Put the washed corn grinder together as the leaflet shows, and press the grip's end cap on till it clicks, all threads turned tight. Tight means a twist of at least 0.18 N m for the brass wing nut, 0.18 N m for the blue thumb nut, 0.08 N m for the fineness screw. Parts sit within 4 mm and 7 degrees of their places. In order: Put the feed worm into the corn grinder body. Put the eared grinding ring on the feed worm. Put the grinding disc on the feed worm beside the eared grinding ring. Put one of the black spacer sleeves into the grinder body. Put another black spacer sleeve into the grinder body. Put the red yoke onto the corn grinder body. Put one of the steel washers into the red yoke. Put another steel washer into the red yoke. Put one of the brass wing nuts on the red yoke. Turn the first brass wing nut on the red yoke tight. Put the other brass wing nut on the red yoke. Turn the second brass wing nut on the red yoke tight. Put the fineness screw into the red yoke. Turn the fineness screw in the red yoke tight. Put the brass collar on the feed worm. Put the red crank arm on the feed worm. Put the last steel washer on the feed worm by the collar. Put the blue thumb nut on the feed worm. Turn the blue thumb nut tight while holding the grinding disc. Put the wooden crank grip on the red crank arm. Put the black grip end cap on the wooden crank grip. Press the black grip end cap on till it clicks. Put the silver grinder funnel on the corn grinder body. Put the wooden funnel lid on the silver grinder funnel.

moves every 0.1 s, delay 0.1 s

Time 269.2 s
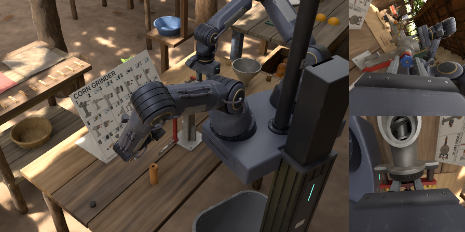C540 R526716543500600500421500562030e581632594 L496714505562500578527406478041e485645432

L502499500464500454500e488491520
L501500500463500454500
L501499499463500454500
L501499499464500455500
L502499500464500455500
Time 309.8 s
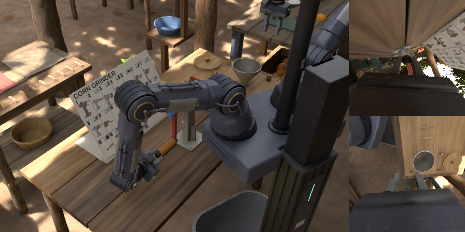C540 R598683598500600500421500562043e675630584 L482752487542539582429457556028e473652441

L489497485
L493488491
L496474497
L500467501
L504469503
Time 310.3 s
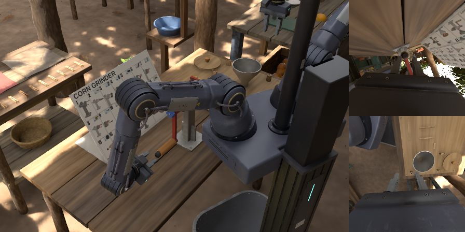C540 R598683598500600500421500562043e675630584 L476746481542539582429458556028e475649441

L505478502
L503490501
hold
hold
B500500501
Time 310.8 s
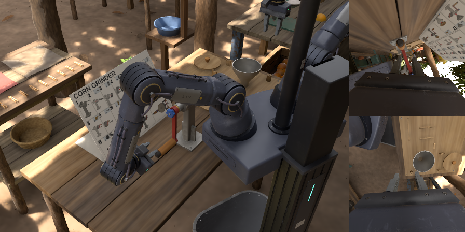C540 R598683598500600500421500562043e675630584 L478737482542539582429457556028e478640444

B500500509
B500500525
B500500542
B500499555
B500499563
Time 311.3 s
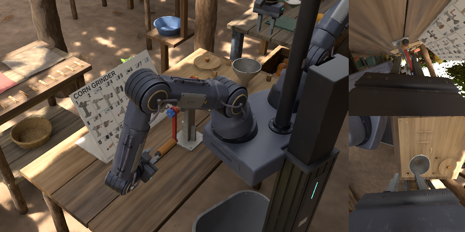C540 R587683599500600500415500553043e665630593 L480737470532539586423457548028e485640432

B501499567
B501500564
B500500557
B500500544
L501499500 B500500527
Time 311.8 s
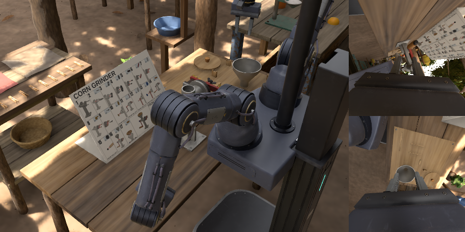C540 R567683597500600500406500534043e647630606 L489737449514539591415457531028e500640414

hold
hold
hold
hold
R500505504500499500480
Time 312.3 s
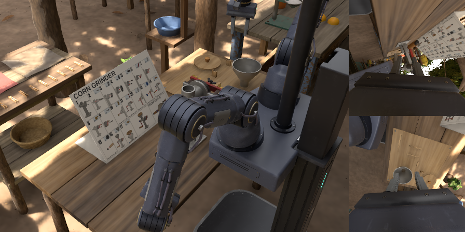C540 R564683596500600500405500531043e642630609 L491737446511539591414457529028e504640409

R498515510500498500500
R496531518500494500500
R496545524500490500500
R499554528500483500500
R504556529500478501500
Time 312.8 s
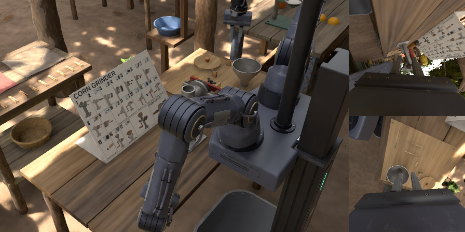C540 R563698604500600499402500520023e640636614 L490737446511539591414457529028e504640410

R510556529501479501500
R515552528501483500500
R513540520501489500500
R508530512e507521504
R504515505501498500500
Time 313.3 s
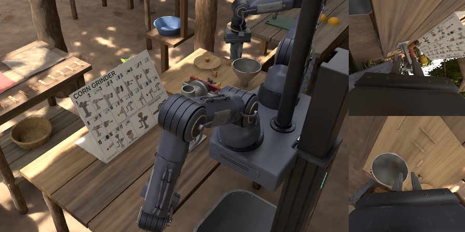C540 R567725618500600500401500490023e644654622 L491737446511539591414457529028e504640410

hold
R501500500500500500500
hold
R500501500
R499507500
R498514500500500501500
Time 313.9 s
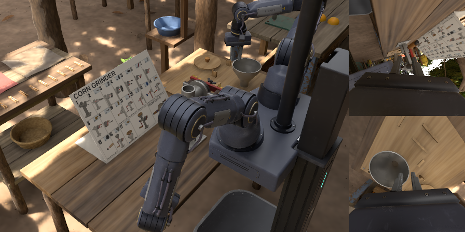C540 R568728618500600500401500489023e645658622 L491737446511539591414457529028e504640410

R498519500
R499519500
R499518500
R500514500e499511504
R501508500
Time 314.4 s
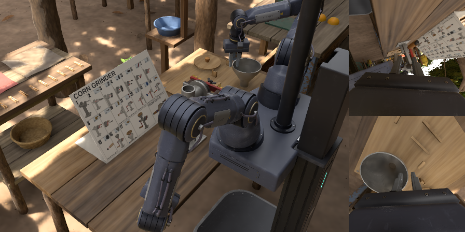C540 R567737618500600500401500489023e643663624 L491737446511539591414457529028e504640410

hold
hold
R501499499500500500478
hold
R500500500
hold
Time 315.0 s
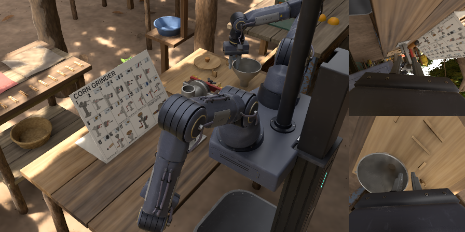C540 R567739618500600500401500489012e643665625 L491737446511539591414457529028e504640409

hold
hold
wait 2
R501488499
R501475499
R499463498501502500500e500479495
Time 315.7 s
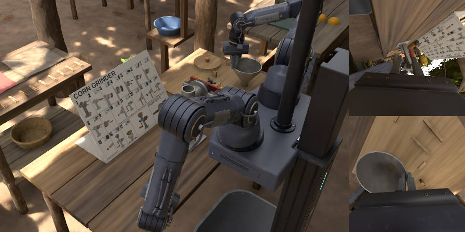C540 R567736618499600500401499489004e644661624 L490737446511539591414457529028e504640410

R495457495501504500500e496478495
R487455488501506500500
R480457481501507500500
R475459476501509500500
R474461473501511500500
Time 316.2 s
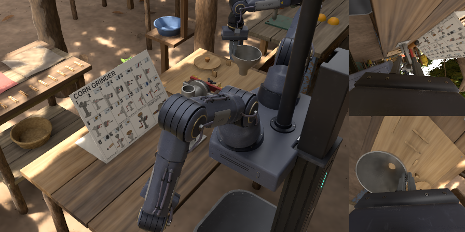C540 R561716613499600501400499498004e639650622 L491737446511539591414457529028e504640409

R473464471501512501500
R472465470501513501500e466475496
R472467469502515501500e465476494
R471468467502517502500
R473470467502518502500
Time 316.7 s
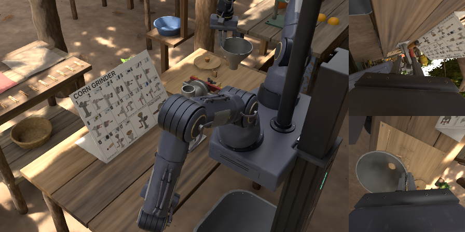C540 R546697598498600504402497522004e622636620 L490737446511539591414457529028e504640410

R472470466501519502500
R472470464501520502500
R473472464502520503500
R474472463502520503500
R475474462501520503500e461488481
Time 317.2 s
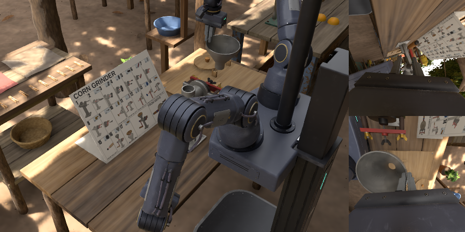C540 R530682579496600509417491555004e602622611 L490737446511539591414457529028e504640410

R475475460501520504500e460490480
R475476459501520504500
R476477458501519504500
R478479457501517503500
R479482455500515503500
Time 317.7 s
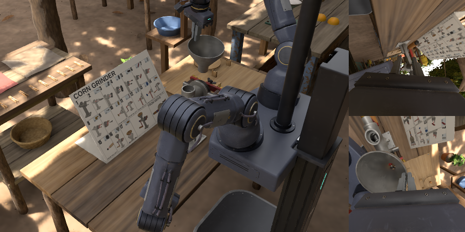C540 R516669558493599514443485581004e582617598 L490737446511539591414457529028e504640410

R482487456500513503500
R487495463500509503500
R491503472500506502500
R496511484
R500515493
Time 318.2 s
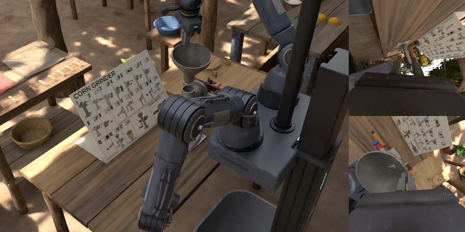C540 R506665536492598517463481591004e565616582 L490737446511539591414457529028e504640410

R502510498
hold
R502499500
R501499500499500500500
R501500500
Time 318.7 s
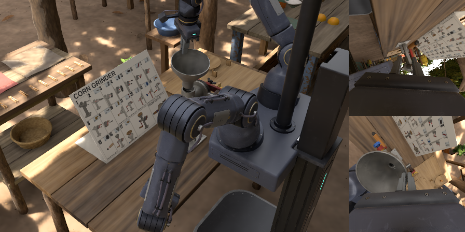C540 R506669535492598516463482591004e565616582 L490737446511539591414457529028e504640410

R502504501498500501500
R502508501498500502500
R502507501
R502505500499500500500e497504504
R502503499498500500500
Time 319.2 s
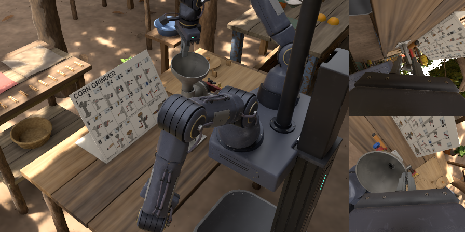C540 R506673535490598515463483591004e565617584 L490737446511539591414457529028e504640410

R501504500496500499500
R500506503493500498500
R499508507490500497500
R499509508489500497500
R499509506491500497500
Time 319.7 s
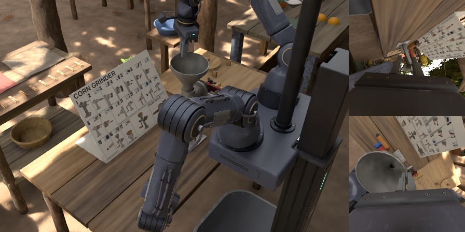C540 R506675538493600504463494593004e565620589 L490737446511539591414457529028e504640410

R500508503494500498500
R501507500
hold
R502505499
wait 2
R502499498501500500500
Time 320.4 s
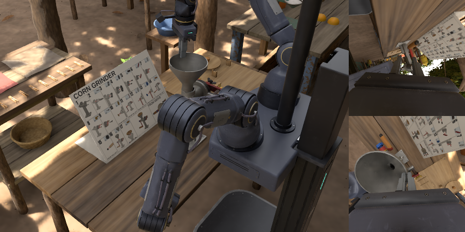C540 R505676539495600497463501593004e566622593 L490737446511539591414457529028e504640409

R502493497502500500500
R503490495506500501500
R505490494509500502500
R505491493510500502500
R504492493508501501500
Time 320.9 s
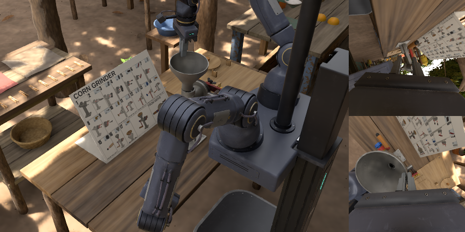C540 R506673536493599510463488592004e565619586 L490737446511539591414457529028e504640410

R503495496505501500500
R502497499501500500500
hold
hold
hold
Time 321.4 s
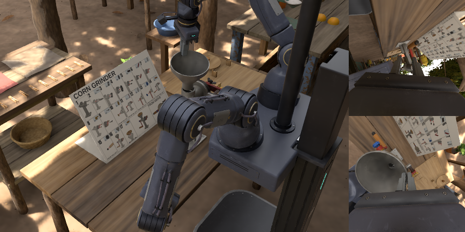C540 R506672536493599515464484592004e564618584 L490737446511539591414457529028e504640410

R502499499
R503499499
R503499499
R503499499
hold
hold
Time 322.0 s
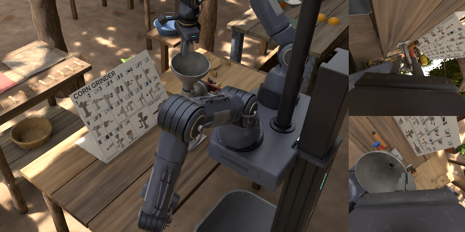C540 R507672535493599515464484592004e564618584 L490737446511539591414457529028e504640410

hold
R501500501
R501502501500500499500
R502503500
R502502500
R502502500
R502501500
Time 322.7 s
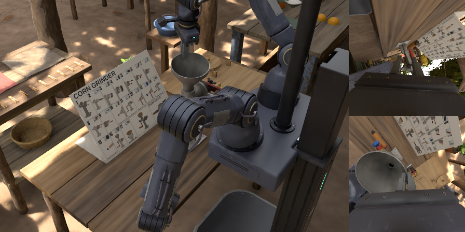C540 R506673535494599515463484592004e564618584 L490737446511539591414457529028e504640410

R502501500498500499500
R501502501497500499500
R500503504493500498500
R499505507490500496500
R499506509490500496500
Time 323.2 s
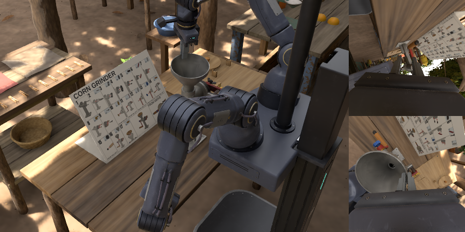C540 R506675536496599510463489592004e564619586 L490737446511539591414457529028e504640410

R499505508491500497500
R500504505
R501502502
hold
R502499500
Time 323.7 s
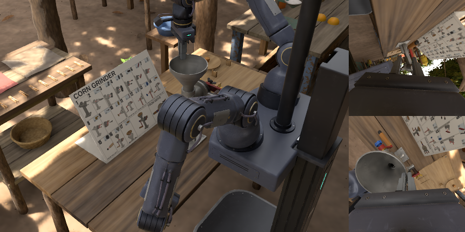C540 R505678539500600499463501593004e564623592 L490737446511539591414457529028e504640410

R502499500
hold
hold
hold
R501498501
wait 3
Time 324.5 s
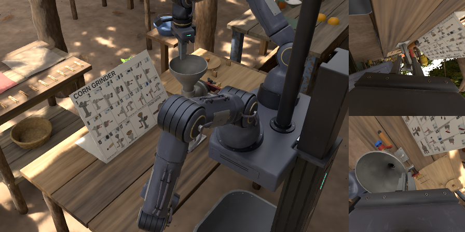C540 R505678539500600499463501593004e564623592 L490737446511539591414457529028e504640410

R502501501
R502505501
R502507501
R502506500
hold
R501500500
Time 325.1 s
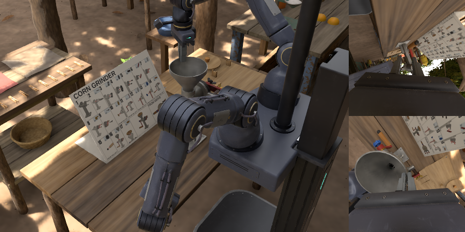C540 R505681539500600499463501593004e564624593 L490737446511539591414457529028e504640410

hold
hold
R502501500500500500518
hold
hold
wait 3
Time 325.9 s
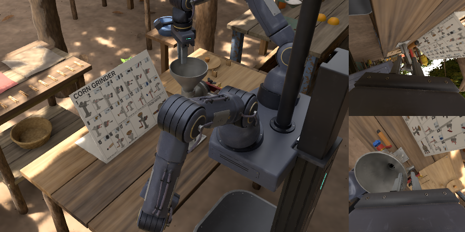C540 R505681539500600499463501593022e563624593 L490737446511539591414457529028e504640410

R501493501
R501481500
R503476503500501500500
R504480508500503500500
R506487521500506500516
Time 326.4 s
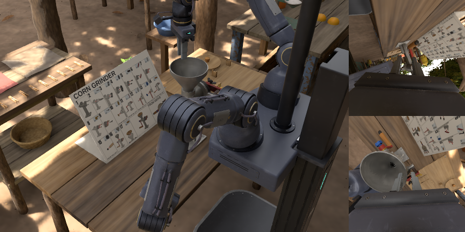C540 R505675540501600499464502593022e565622591 L490737446511539591414457529028e504640410

R510492538500509500500e522498517
R513498552500512500500
R514505561500515500500
R514512563501518500500
R513518562501521500500
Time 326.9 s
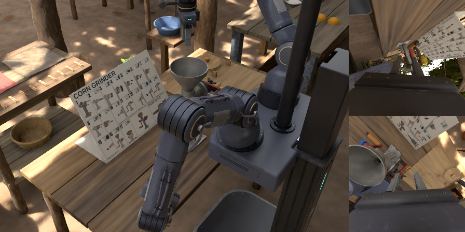C540 R509673561500600498481502598038e578620600 L490737446511539591414457529028e504640410

R512524559500523500500
R511529558500525500500
R511534557501528500500
R512537554501529500500e514510514
R513540553501530500500
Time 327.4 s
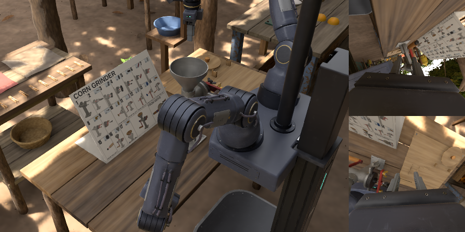C540 R515687593500600499526501597038e592622608 L490737446511539591414457529028e504640410

R513541550500530500500
R513541548500529500500
R514543549501529500500
R516542548501526500500
R518542549501525500500
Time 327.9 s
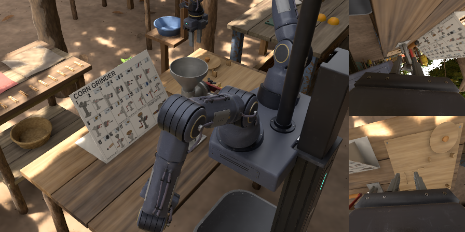C540 R522712623500600499576500565038e597631617 L490737446511539591414457529028e504640409

R519540549501523500500
R521540550501522500500
R523537550500520501500
R525535551500517501500
R524531549501514500500
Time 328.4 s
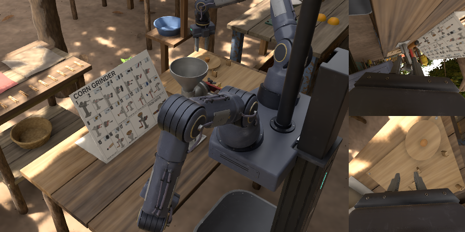C540 R531731647500600499595500532038e599641623 L490737446511539591414457529028e504640409

R524529546501512500500
R520525536501510500500
R512520522501507500500
R506513510
R502505503
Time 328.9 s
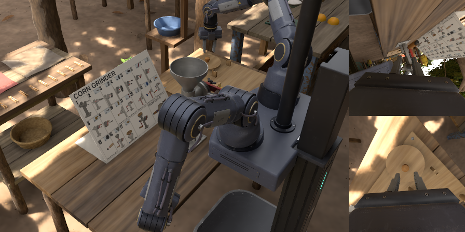C540 R542746668500600500599500512038e600653629 L491737446511539591414457529028e504640409

R501500500500500500500
hold
hold
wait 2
R500499499
hold
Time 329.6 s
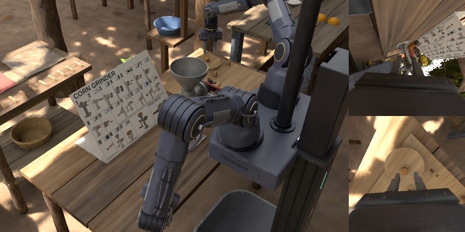C540 R542748669500600500599500511038e600654629 L490737446511539591414457529028e504640409

R500500499
hold
hold
R498507499
R496515499
R496519500
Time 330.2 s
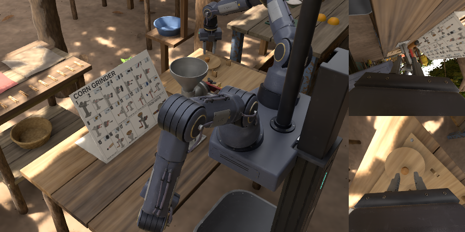C540 R541750669500600500599500511038e599657630 L491737446511539591414457529028e504640409

R498518500
R500517499
R501515499
R501509500
hold
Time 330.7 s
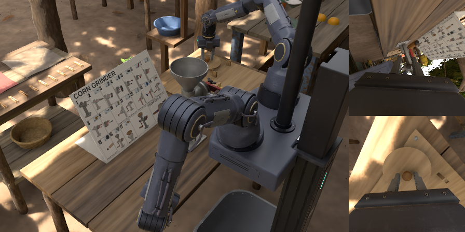C540 R540759668500600500599500511038e597662631 L490737446511539591414457529028e504640409

hold
R501499500500500501462
hold
R501499500500500500500
hold
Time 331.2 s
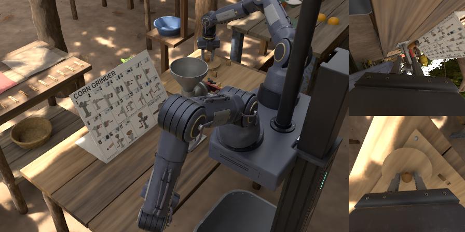C540 R540760669500600500599500511033e597662631 L490737446511539591414457529028e504640409

hold
hold
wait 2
R501486499
R501472498
R498460491
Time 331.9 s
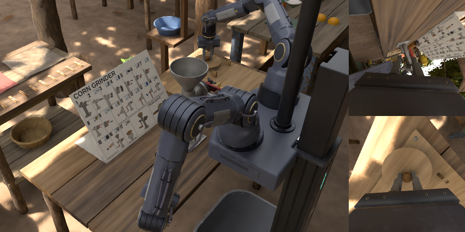C540 R540756669500600500599500511025e597661631 L490737446511539591414457529028e504640409

R496455480500499500500
R493449469500497500500
R491447461500495500500
R490449455499494500500
R490452454499493500500
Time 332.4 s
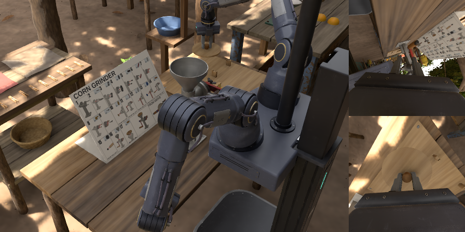C540 R537731654500600501599500516025e601642624 L490737446511539591414457529028e504640409

R489453451499491500500e506470481
R489454450500490500500e505473481
R489456449500488500500
R489457448499487500500
R489459447499487500500
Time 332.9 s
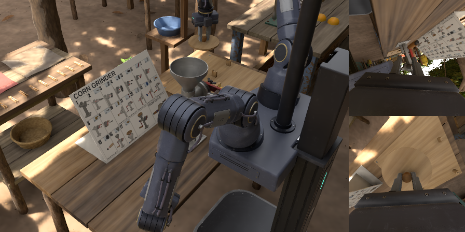C540 R530706628500600501594500534025e604626614 L490737446511539591414457529028e504640409

R489460447500486500500
R489461445500486500500
R489462444499486500500
R490465444499486500500
R489465442500486500500
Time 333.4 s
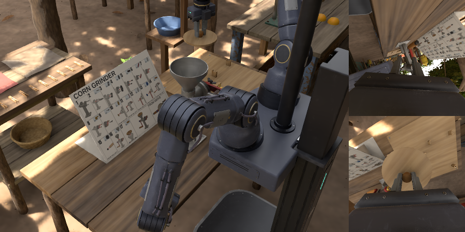C540 R524686599500600500582500557025e602616604 L490737446511539591414457529028e504640410

R489466441500487500500
R489468441499488500500e478497491
R490472441499490500500
R490474440500491500500
R489475437500492500500
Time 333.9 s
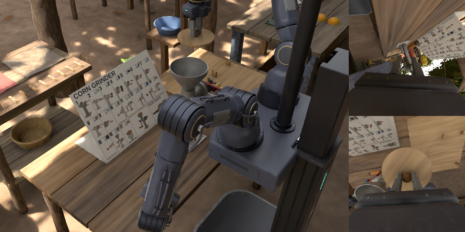C540 R518669567500600500568500573025e592613597 L490737446511539591414457529028e504640410

R489479436499494500500
R490485437
R491491438500498501500
R493501447
R495510460
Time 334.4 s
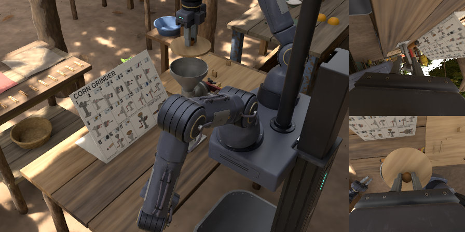C540 R512661533500600501561499579025e573612584 L490737446511539591414457529028e504640410

R497517476
R500518491499500500500
R501513498
hold
hold
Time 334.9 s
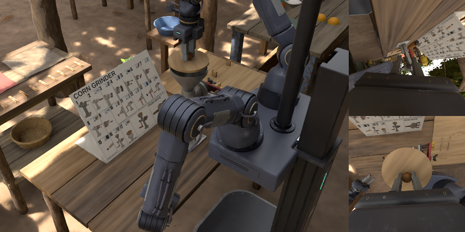C540 R510669524500600500562500579025e566614579 L490737446511539591414457529028e504640410

R502499500
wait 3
R503499501
Re499502502
hold
hold
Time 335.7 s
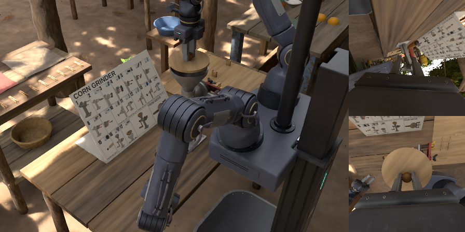C540 R511669524500600500561500579025e566614579 L490737446511539591414457529028e504640410

hold
R502505500
R502511500
R501512500
R501510500
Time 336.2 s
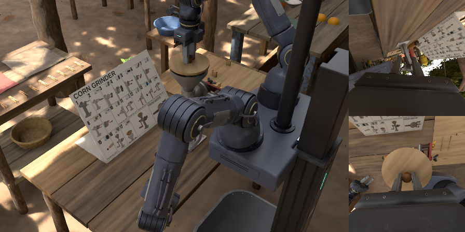C540 R511672524500600500561500579025e566615580 L490737446511539591414457529028e504640410

hold
R502501501
hold
hold
R502500500500500500513
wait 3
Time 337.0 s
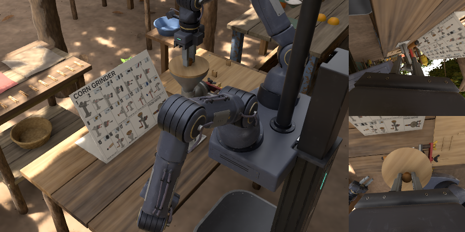C540 R511674524500600500562500579025e565615580 L490737446511539591414457529028e504640410

hold
hold
R501497500
R501488500
R502478501
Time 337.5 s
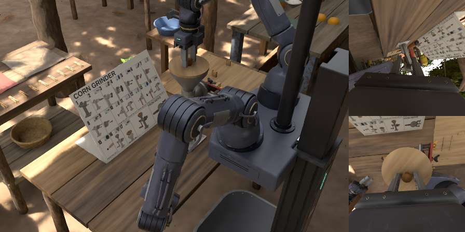C540 R511674524500600500562500579038e565615580 L490737446511539591414457529028e504640410

R502472502
R503472506
R507476516
R512481528
R518488542
